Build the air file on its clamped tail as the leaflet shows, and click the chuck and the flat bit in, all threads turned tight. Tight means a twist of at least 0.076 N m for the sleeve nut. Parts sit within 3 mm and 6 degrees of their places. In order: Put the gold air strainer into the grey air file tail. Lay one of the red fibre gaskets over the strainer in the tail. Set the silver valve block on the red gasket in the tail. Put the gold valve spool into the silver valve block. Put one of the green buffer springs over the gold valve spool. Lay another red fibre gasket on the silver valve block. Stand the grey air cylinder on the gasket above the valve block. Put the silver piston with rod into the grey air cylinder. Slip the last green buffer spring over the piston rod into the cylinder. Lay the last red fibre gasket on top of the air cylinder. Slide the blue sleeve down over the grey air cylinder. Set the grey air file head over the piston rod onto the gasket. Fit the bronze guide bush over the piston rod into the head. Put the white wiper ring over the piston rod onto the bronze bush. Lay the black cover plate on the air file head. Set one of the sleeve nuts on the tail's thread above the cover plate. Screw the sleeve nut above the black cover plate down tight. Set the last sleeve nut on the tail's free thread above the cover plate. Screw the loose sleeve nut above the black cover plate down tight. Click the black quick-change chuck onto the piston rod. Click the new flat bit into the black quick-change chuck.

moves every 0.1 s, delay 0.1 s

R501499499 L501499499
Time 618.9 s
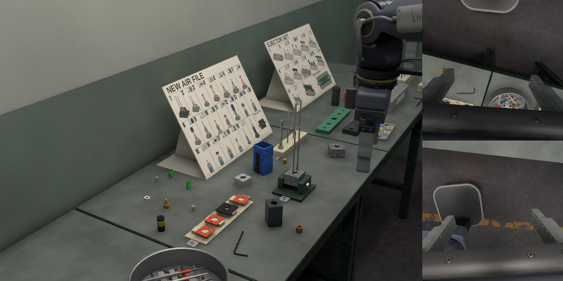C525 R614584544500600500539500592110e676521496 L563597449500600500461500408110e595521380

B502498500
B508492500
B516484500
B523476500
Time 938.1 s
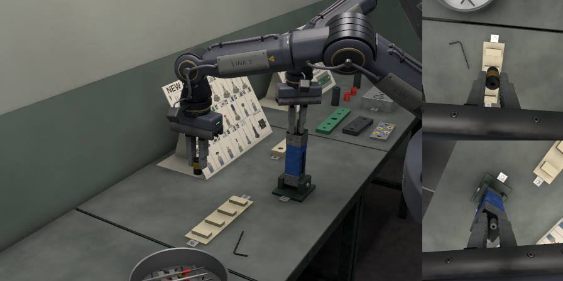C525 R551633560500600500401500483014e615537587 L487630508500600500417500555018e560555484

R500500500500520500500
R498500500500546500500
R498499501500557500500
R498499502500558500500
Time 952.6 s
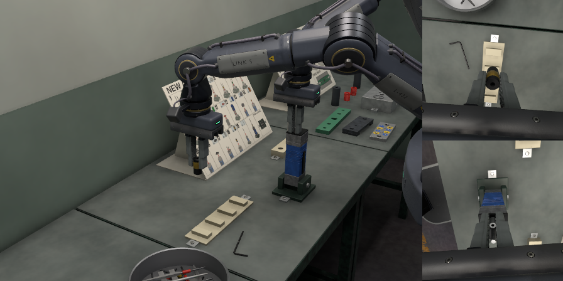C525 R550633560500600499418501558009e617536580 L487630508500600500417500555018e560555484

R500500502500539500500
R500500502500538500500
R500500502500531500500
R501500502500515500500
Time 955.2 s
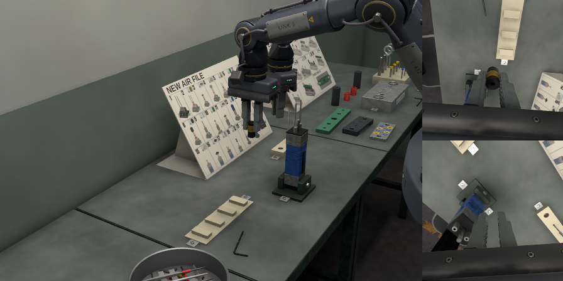C525 R540627577499600499464500593019e613538583 L522620538500600500417500555018e578536488

R509503550500487502500e506495526 L539490535
R515504549500488501500 L538490535
R520504547500488501500 L537491535
R522504546500488502500 L538491535
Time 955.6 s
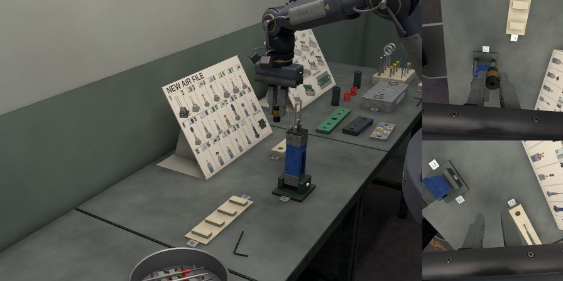C525 R544628599497600500448499585023e617536595 L539616553500600500417500555018e583531493

R523505546500488502500 L532498529
R523505545500489501500 L520511517
R523505546500488501500 L509515508
R522505544500488501500 L503507501
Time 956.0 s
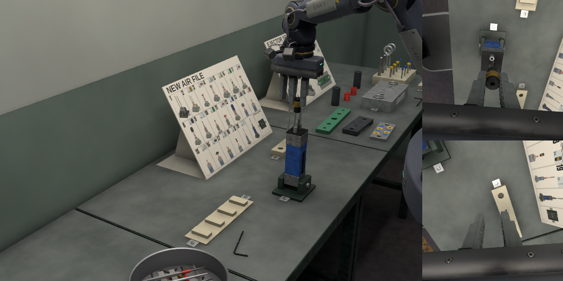C525 R554631620495600498433498574023e624533608 L552616564500600499417500555018e585530498

R523505545501488501500
R522504544500489501500
R519510537500491501500
R511518522500494501500
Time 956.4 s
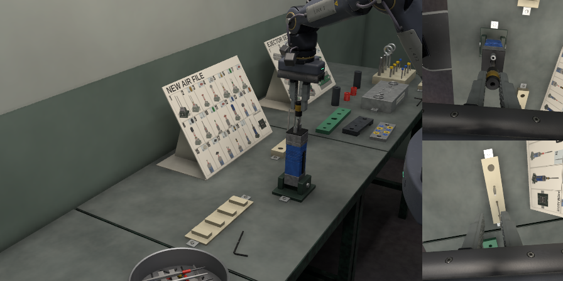C525 R564633639494600497421497561023e631533618 L553618565500600500417500555018e585531499

R504517507e492507504
R501508501
hold
hold
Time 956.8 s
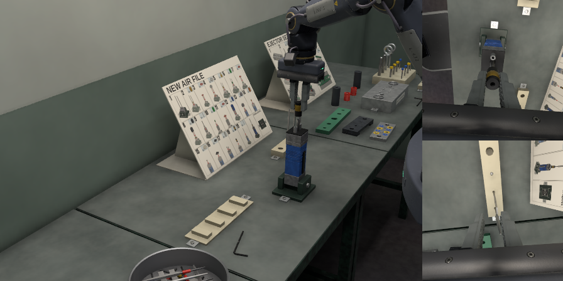C525 R567639645493600497418496557023e631536622 L553618565500600500417500555018e585531499

hold
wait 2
R500499498
hold
hold
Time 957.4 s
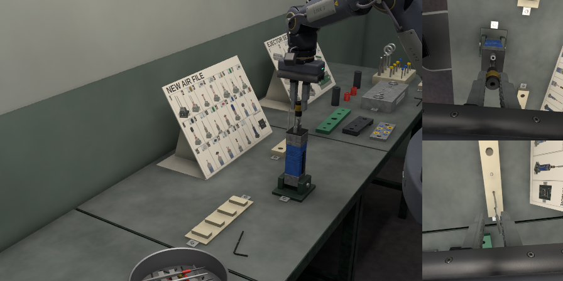C525 R567639645493600497418496557023e631535622 L553618565500600500417500555018e585531499

hold
L501503499
L500506498
L500507498
L501506498
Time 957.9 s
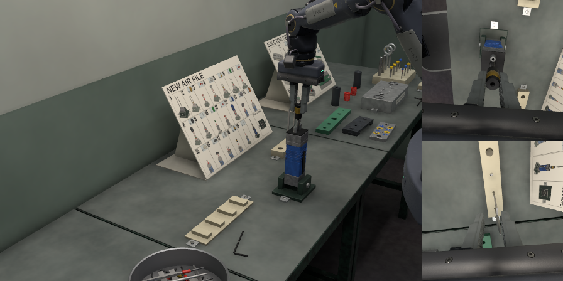C525 R567639645493600497418496557023e631536621 L553620564500600500417500555018e584531499

L501506499
L501508499
L501509499
hold
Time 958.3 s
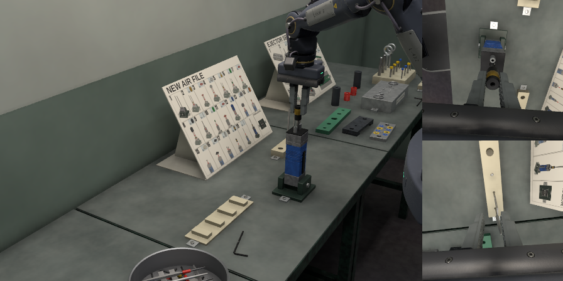C525 R567639645493600497418496557023e630535621 L553621565500600500417500555018e584531499

hold
hold
L502499498
L502491498
L501490499
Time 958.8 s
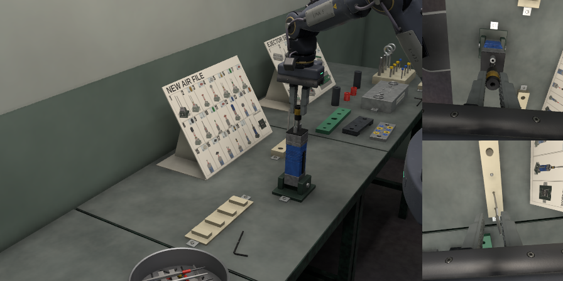C525 R567639645493600497418496557023e630536622 L553621564500600500417500555018e584531499

hold
hold
L501498500
L501499499
L501501499
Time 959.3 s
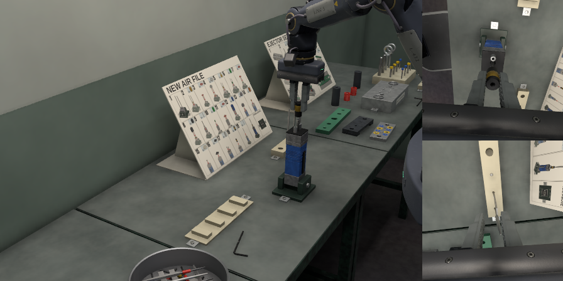C525 R567639645493600497418496557023e631535621 L553618564500600500417500555018e584531499

L500504499
L501506499
L501506499
L501506499
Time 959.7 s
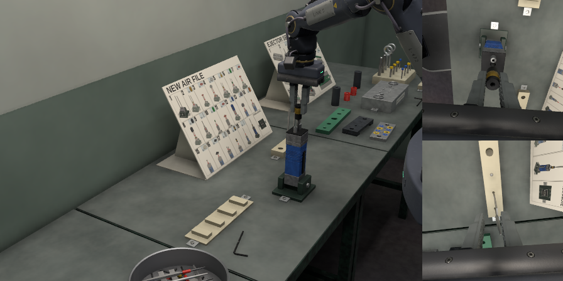C525 R567639645493600497418496557023e631535621 L553621564500600500417500555018e584531499

L501506499
L501507498
hold
hold
L501497498
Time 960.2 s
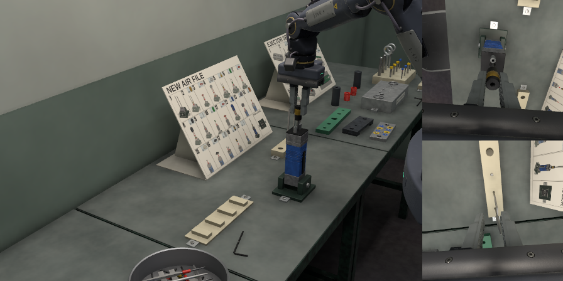C525 R567639645493600497418496557023e630536622 L553621564500600500417500555018e584531499

L501490498
L501489499
hold
hold
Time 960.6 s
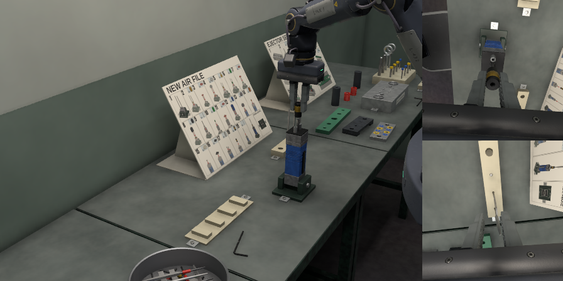C525 R567639645493600497418496557023e631536621 L553618564500600500417500555018e585531498

hold
L501504500
L501509501
L501510500
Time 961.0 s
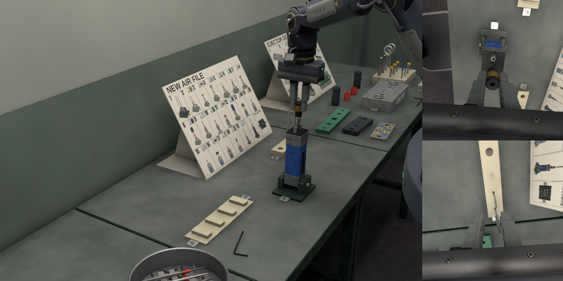C525 R567639645493600497418496557023e631535621 L553619564500600500417500555018e584531499

L500509499
L500505499
L501501499
hold
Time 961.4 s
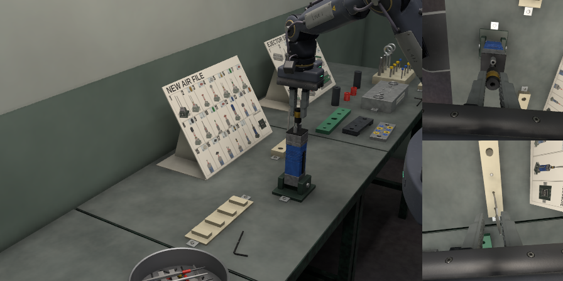C525 R567639645493600497418496557023e631535621 L553623564500600500417500555018e583532500

hold
L501499499500500500510
L501499499500500500509
hold
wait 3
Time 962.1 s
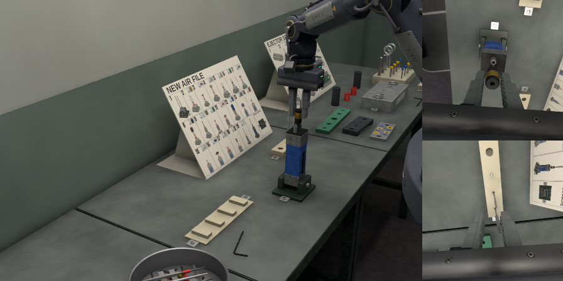C525 R567639645493600497418496557023e631535621 L553623564500600500417500555028e583532500

L500498500
L500489500
L501481499
L501485499
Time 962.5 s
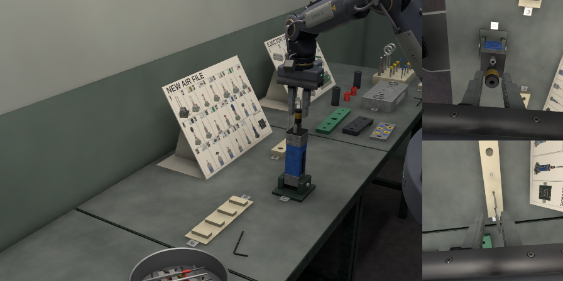C525 R567639645493600497418496557023e631535621 L553621564500600500417501555027e584531499

L501495499
hold
L501500499500500500480
hold
hold
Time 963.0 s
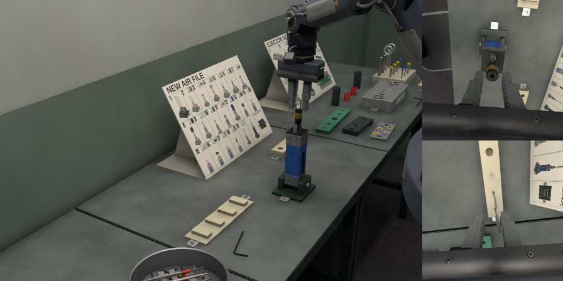C525 R567639645493600497418496557023e631536621 L553618564500600500417501555027e585531499

hold
hold
hold
hold
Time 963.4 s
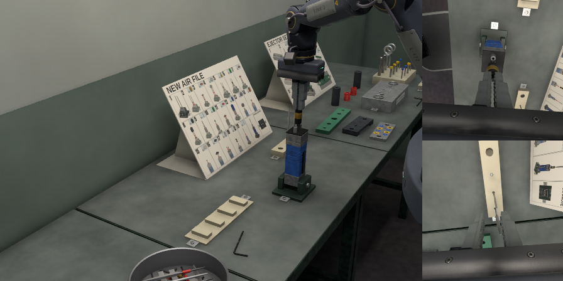C525 R567639645493600497418496557023e631536621 L553618564500600500417501555004e585531499

L501503500
L501506500
L500508499
L501511498
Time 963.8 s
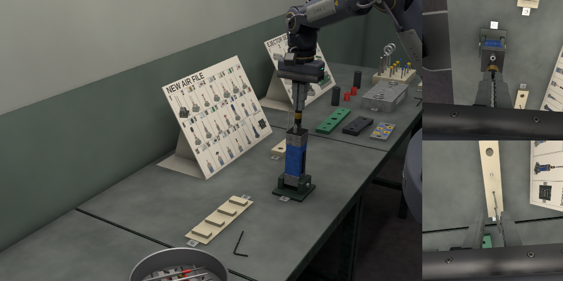C525 R567639645493600497418496557023e631535621 L553618565500600500417500555004e584531499

L501515498
L501517498
L501517498
hold
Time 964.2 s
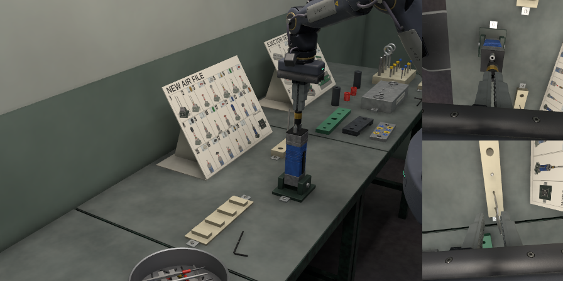C525 R567639645493600497418496557023e630536622 L553618565500600500417500555004e584531499

hold
R496491501499499498500 L501508497
R493485502499499496500 L501498497
R495495501499500496500 L500486497
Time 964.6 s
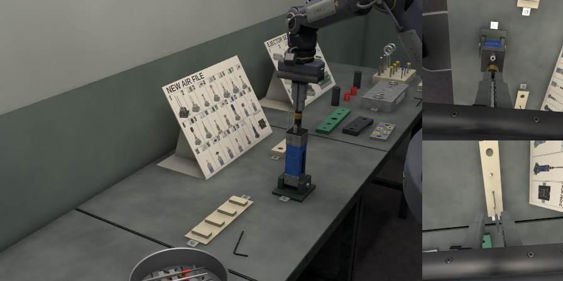C525 R566637645495600496417498556023e630536622 L553618565500600499417501555004e584531499

R498507499 L499475494
R501508498 L495483479
R501502499 L489498464500500500540
L485508456500500500540
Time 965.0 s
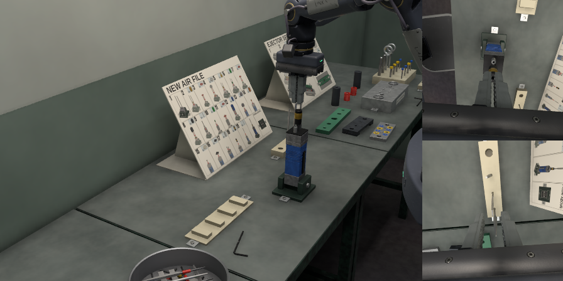C525 R565639645498600495417501556023e627538622 L550612559500600499417500555004e587529495

L484511455500500500540
R501500499 L484512456500500500540
L485512456500500500540
L485511455500500500539
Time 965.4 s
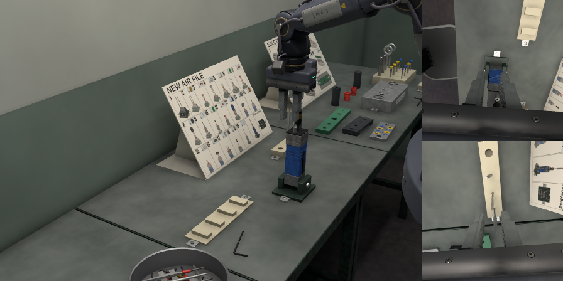C525 R565639645498600495417501557023e627538622 L542617539500600500417501556028e589528485

L485511457
L487509463
L491507473
L496504486
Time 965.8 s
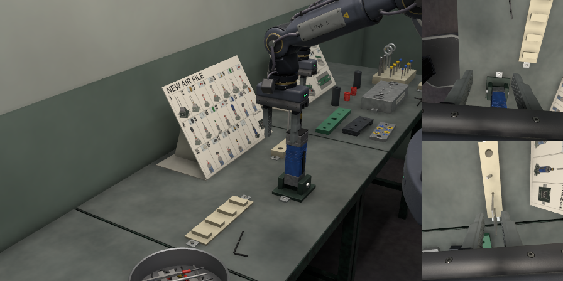C525 R565639645498600495417501557023e627538622 L535622523501600500417501556060e590529478

L500501496
hold
L501499500
hold
hold
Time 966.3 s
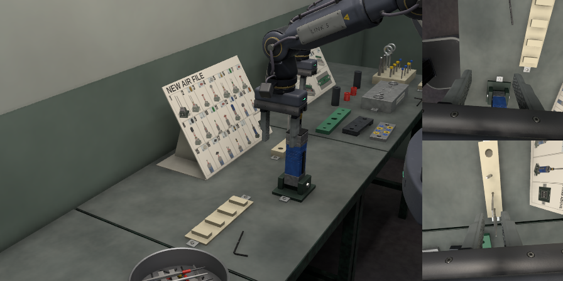C525 R565639645498600495417501557023e627538622 L535622521501600500417501556060e590529477

R501511499
R501523499501500501500
R501532498
R500536498
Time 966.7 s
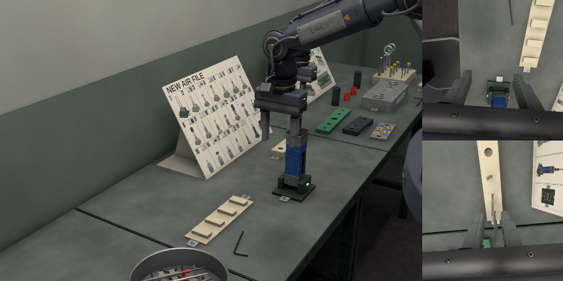C525 R565646645497600496417500557023e625540623 L535622521501600500417501556060e590529477

R499535498
R500533498
R500524499
R501516499
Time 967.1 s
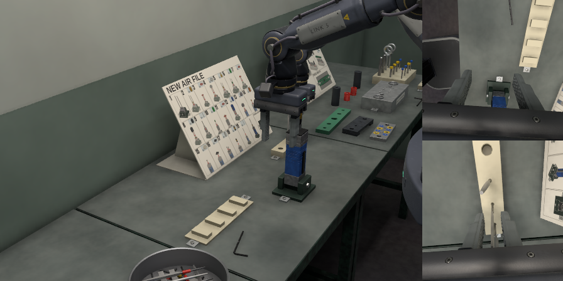C525 R564661644497600496418500557023e619546625 L534622521501600500417501556060e590529477

R501506499
hold
hold
R501499500500500500476
hold
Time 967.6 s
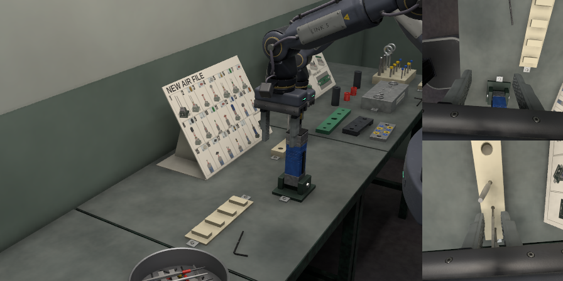C525 R564664644497600496417500556023e617549626 L535622521501600500417501556060e590529477

R500500500
hold
hold
hold
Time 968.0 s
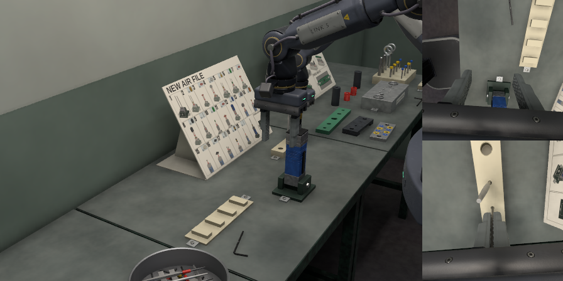C525 R564664644497600496417500556002e617549626 L535622521501600500417501556060e590529477

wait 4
R502500500
hold
hold
R502492501500500500500
R502484501
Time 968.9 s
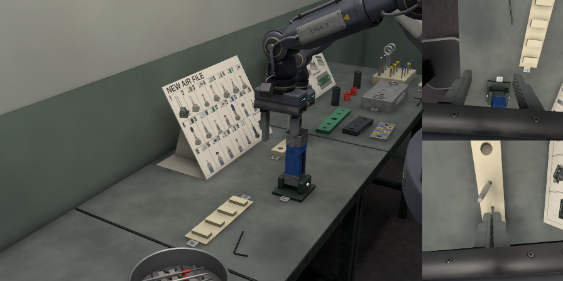C525 R564664644497600496417500556002e617549626 L535622521501600500417501555060e590529477

R502482501
R502484501
R501490500
R500496500
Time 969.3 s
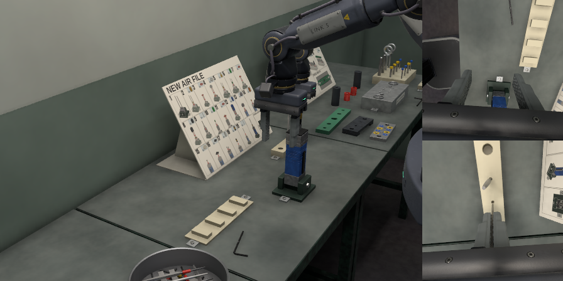C525 R565657645497600496418499557002e620545625 L535622521501600500417501556060e590529477

hold
hold
R503484495500504500500
R506467491500509500500e513480485
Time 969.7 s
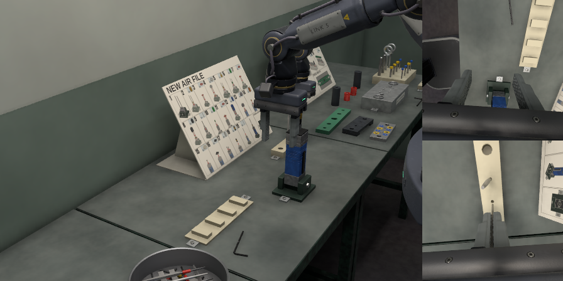C525 R565656644497600496418500557002e621545625 L534622521501600500417501556060e590529477

R509456486500514500500
R511453483500517499500
R511452482500518499500
R511451482500519499500
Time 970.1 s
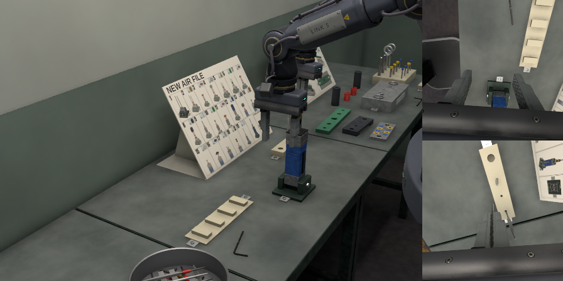C525 R568636638496600497433500574002e629534617 L535622521501600500417501556060e590529477

R512451482500519499500
R512451482500519499500
R511453481500519499500
R509455480500519499500
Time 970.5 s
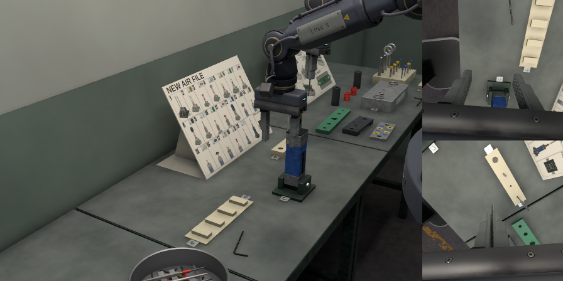C525 R573615630496600498457500590002e642525610 L535622521501600500417501556060e590529477

R506461476500519499500
R502467471500519499500
R496476466500518499500
R492484461500518499500
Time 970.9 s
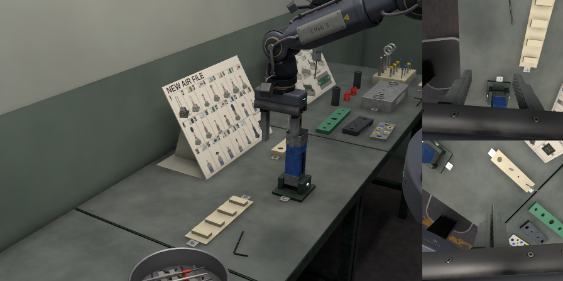C525 R573599618497600500485500599002e650521605 L535622521501600500417501556060e590529477

R488492456500519499500
R485497453500519500500e484501475
R483499450499519500500
R483499449499519500500
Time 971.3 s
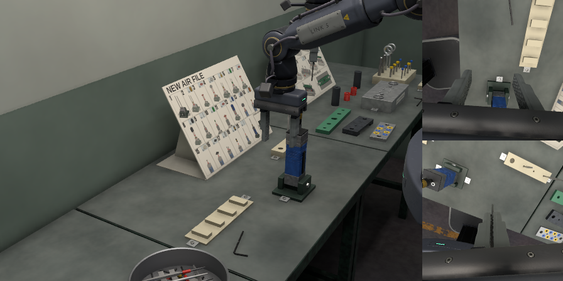C525 R567596599498600500513500599002e646521597 L534622521501600500417501556060e590529477

R483499450499519500500
R483499450499519500500
R483499450500519500500
R484501454500518500500
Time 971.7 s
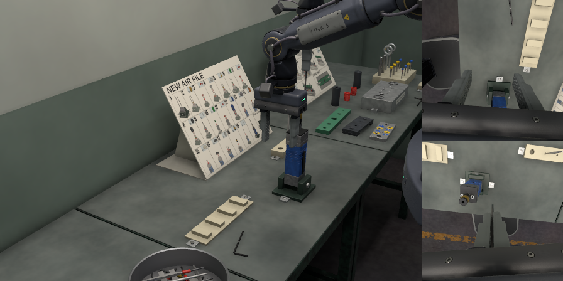C525 R558596577499600500541500591002e637524585 L534622521501600500417501556060e590529477

R489510466499513500500
R495518482499507500500
R499514493499503500500
hold
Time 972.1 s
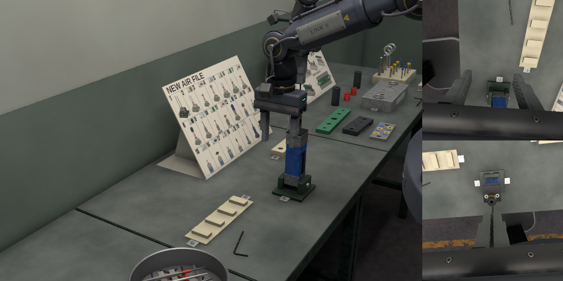C525 R553601564500600500556500583002e630528576 L534622520501600500417501556060e590529477

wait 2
R501499501
hold
R501502501
R501506501
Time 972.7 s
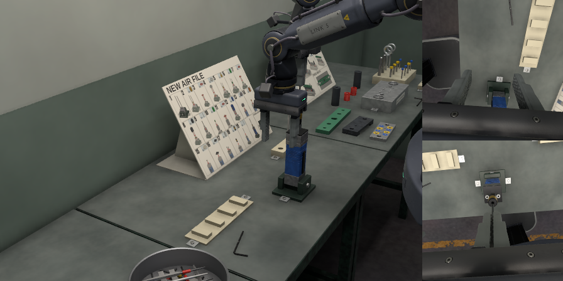C525 R552601564500600500556501583002e629528576 L534622520501600500417501555060e590529477

R501509501
R501510500
R502511500
R502513501
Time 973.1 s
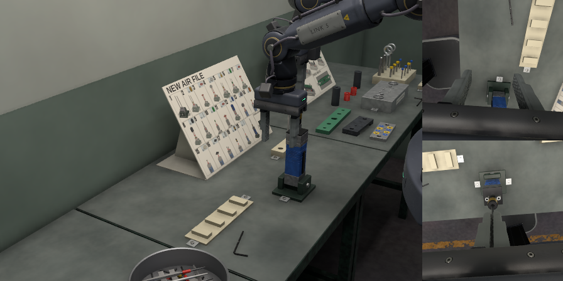C525 R552606564500600500556500583002e628528575 L534622520501600500417501556060e590529477

R501513501
R501511500
R501513500
R501516501
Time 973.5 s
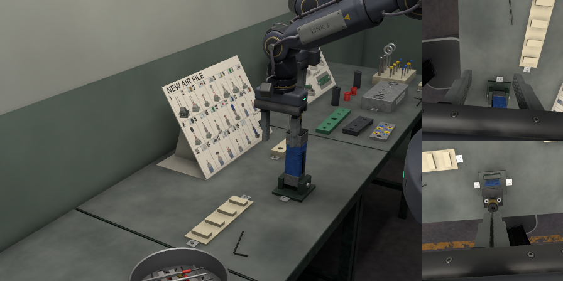C525 R553609564499600500556501583002e628529575 L535622520501600500417501556060e590529477

R501518501
R502518501500501500500
hold
hold
